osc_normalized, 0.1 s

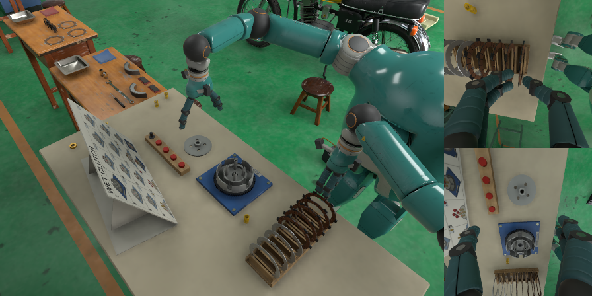R 524 -378 202, -1 -1 -100, -98 -19 2, 126, tips 0 -75 146, 12 74 147, -12 74 147. L 346 33 159, 16 5 -99, -97 -18 -16, 14, tips 0 16 146, 12 -15 147, -12 -15 147. Base. Camera 863 310 848, -36 -59 -72, -86 51 1

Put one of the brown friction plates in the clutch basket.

[0.000, 0.000, 0.000, 0.000, 0.000, 0.000, -1.00, 0.000, 0.000, 0.000, 0.000, 0.000, 0.000, 0.000, 0.000, 0.000, 0.000, 0.000, -0.063, -0.013, -0.006, 0.000, 0.77, 0.000, 0.000, 0.000, 0.000, 0.000, 0.000, 0.000, 0.000, 0.000, 0.000, 0.000, 0.000]
